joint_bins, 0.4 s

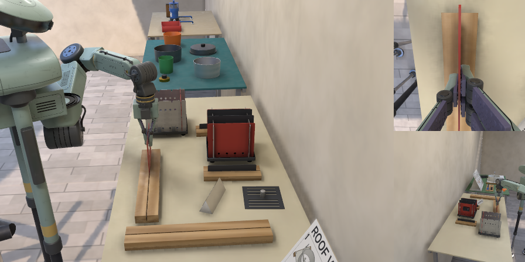R joints -69 110 65 139 -122 -90 42, 498 -39 122, -1 0 -100, 89 -46 0, 1. Torso joints 616. Base. Camera -16 -1260 805, 45 77 -45, 86 -51 -2

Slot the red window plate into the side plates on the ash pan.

128 130 119 123 120 122 129 0 128 128 128 128
